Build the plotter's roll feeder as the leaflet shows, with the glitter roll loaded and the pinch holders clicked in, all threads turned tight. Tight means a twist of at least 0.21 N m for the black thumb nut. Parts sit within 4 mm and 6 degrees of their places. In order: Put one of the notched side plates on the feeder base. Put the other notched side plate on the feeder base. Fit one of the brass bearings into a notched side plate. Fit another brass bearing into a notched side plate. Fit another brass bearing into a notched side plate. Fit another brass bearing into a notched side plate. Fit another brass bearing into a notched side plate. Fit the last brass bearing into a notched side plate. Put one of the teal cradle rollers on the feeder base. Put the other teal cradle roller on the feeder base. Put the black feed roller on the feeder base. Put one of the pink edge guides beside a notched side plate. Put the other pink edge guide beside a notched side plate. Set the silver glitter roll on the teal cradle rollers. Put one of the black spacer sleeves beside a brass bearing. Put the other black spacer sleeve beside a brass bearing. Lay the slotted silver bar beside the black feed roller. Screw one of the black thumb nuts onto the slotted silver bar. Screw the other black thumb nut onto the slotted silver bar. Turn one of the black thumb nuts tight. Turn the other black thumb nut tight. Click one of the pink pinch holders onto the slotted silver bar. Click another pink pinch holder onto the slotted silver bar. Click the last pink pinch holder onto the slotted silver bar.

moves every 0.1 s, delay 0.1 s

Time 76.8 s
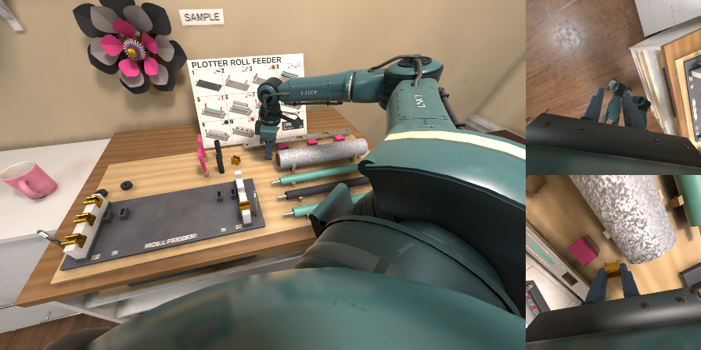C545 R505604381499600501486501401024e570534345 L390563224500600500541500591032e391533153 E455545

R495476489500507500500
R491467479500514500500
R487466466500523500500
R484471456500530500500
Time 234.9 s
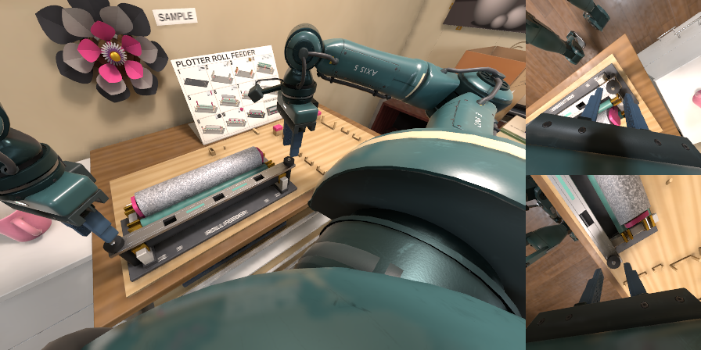C545 R518573347500600501473499596037e590536332 L433574289501600499403501523037e389526228 E455545

L500500500 B498496503
B497491506
B495486510
B494481514
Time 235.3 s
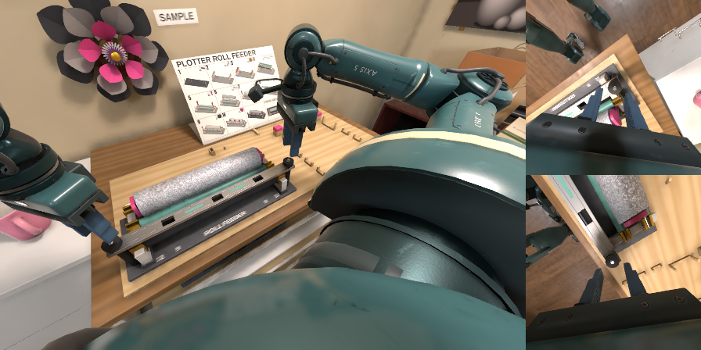C545 R518573347500600501473499596037e590536332 L433574289501600499403501523037e389526228 E455545

B492477517
B491474519
B490470521
B490467524
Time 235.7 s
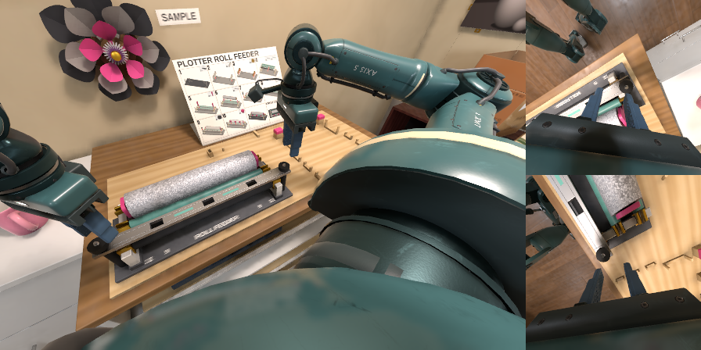C545 R518573347500600501473499596037e589536331 L433574289501600499403501523037e388526228 E455545

B489465526
B488464527
B487463527
B487462528
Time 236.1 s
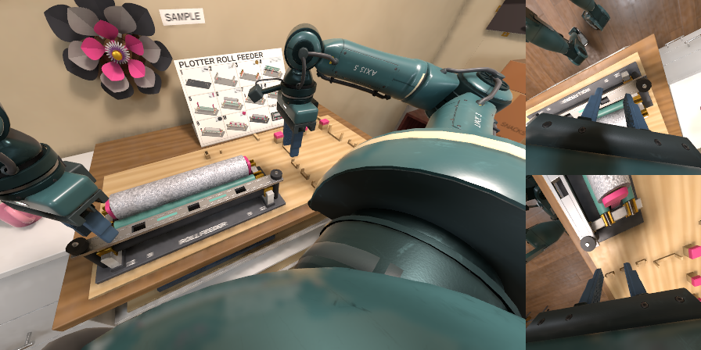C545 R518573347500600501473499596037e590536332 L433574289501600499403501523037e389526228 E455545

B488462528
B488462527
B489464526
B489466525
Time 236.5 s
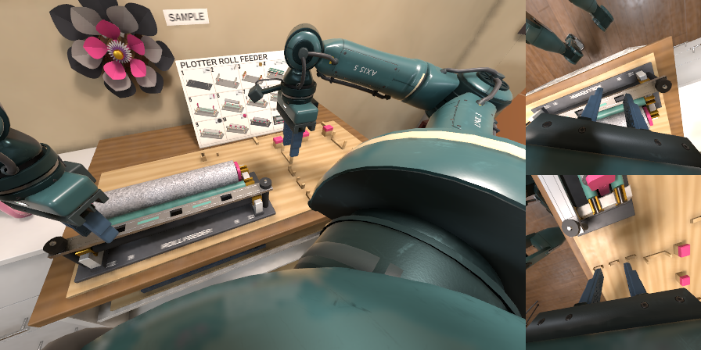C545 R518573347500600501473499596037e589536330 L433574289501600499403501523037e387526228 E455545

B490468524
B490471521
B491475518
B493479516
